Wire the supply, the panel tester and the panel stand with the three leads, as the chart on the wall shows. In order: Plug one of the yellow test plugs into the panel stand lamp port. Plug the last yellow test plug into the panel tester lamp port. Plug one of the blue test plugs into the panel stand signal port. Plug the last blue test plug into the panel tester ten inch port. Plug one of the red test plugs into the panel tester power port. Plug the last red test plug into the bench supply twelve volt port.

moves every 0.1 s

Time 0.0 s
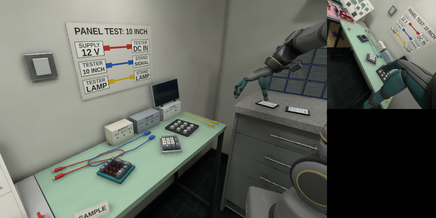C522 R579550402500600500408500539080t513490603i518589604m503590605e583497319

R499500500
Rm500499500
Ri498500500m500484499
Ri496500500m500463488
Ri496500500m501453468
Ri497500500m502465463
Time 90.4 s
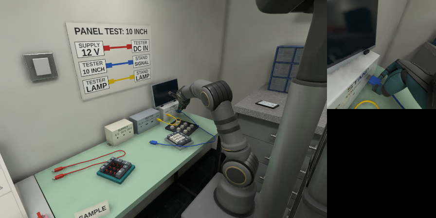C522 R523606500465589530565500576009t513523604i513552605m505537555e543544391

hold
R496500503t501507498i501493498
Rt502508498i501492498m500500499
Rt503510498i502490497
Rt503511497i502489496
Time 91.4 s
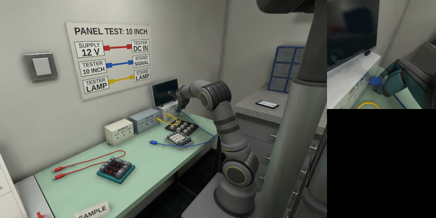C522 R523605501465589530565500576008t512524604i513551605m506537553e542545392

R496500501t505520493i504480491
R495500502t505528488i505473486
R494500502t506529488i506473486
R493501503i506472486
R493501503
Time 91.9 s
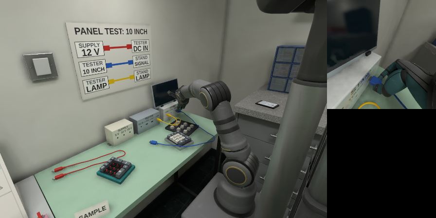C522 R522605501466589530565500576007t512525604i513551605m506537553e542545392

R492501503
R492501504
R491501504
R490502504
R490502504
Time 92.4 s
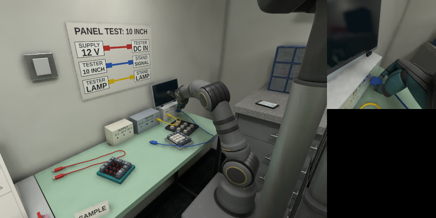C522 R522605501466589530566499575006t511526604i513552605m506537553e541546393

R489502504
R489502505
R490501504
R490501505
R490501505
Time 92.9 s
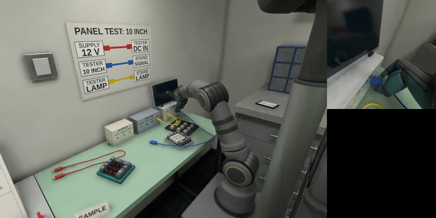C522 R520606502466589530566500575006t510526604i513552605m506537553e541546393

Rt505528488i506471485
hold
hold
R494501503
R496501503
R498500502
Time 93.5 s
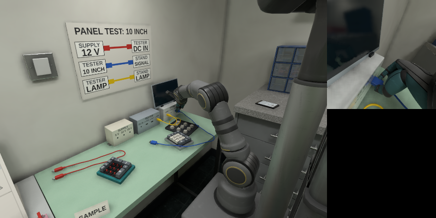C522 R520605502466589530566500575006t508526604i513552605m506537553e540546393

R499500502
R500500502
R501500501
hold
hold
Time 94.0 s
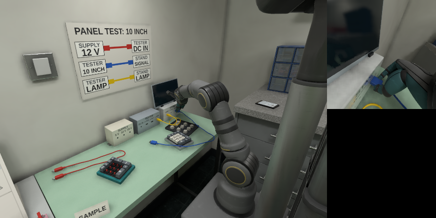C522 R521605502465589530565500576006t510525604i513551605m506537553e541546393

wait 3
R499500502t502515495i502485494
Rt500501500i500500501
Rt500499500i500501500
Rt501499500i500502500
Rt501499499i500502499
Rt501498500i500502500
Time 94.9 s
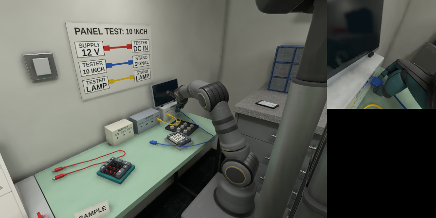C522 R520605502465589530565500576011t510522604i513554605m506537553e541546393

Rt502495500i500506500m500500503
hold
Rt502498501m500499506
Ri500502500m500499506
Rt501501500m500500505
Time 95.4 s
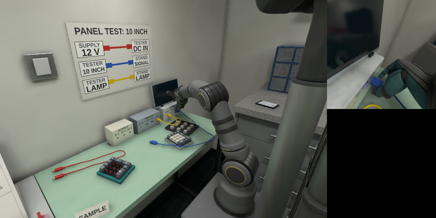C522 R520605502465589530565500576017t512518605i513560605m506536560e541546393

Rm500500503
hold
hold
R504490497
R508478492
R513463486500499500500
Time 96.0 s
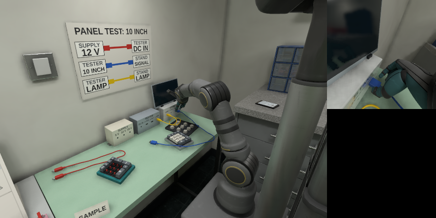C522 R522602501465589530565499576017t512519604i513560605m506536562e542545392

R514454478
R507458465500498500500
R497467451499497500500t501498500i500501500
R486481440499496500500
R478492434499495500500t500499500
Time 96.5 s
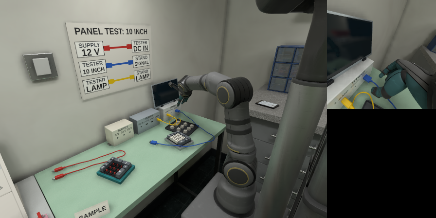C522 R522589486464589529563500578019t513517604i513561606m506536562e554539381

R473500432499495500500
R471503431499495500500
R470504431499495500500
R470504431499495500500
R470504431499496500500
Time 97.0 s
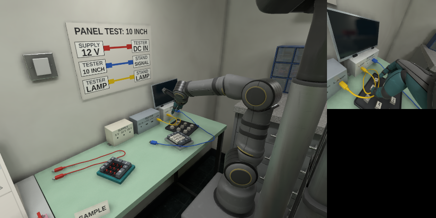C522 R512590460462589526557500582019t513517604i513561606m506536562e570537371

R470505431500496500500
R470506431500496500500
R470508432499495500500
R472513436
R474519441499496500500
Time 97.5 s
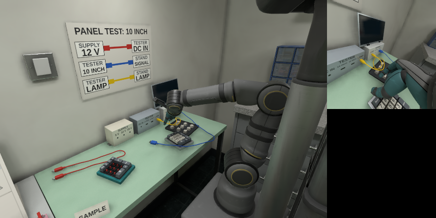C522 R501593435460589524553500585019t513517604i513561606m506536562e577538366

R479525450
R483527460
R488526472499499500500
R491522481
R495515489
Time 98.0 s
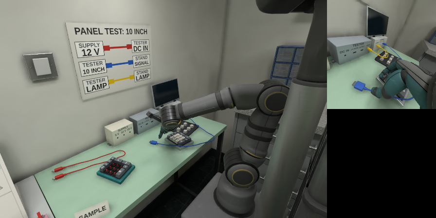C522 R496602422460589523552501586019t513517604i513561606m506536562e575538366

hold
hold
hold
hold
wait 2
R493509506500497500500
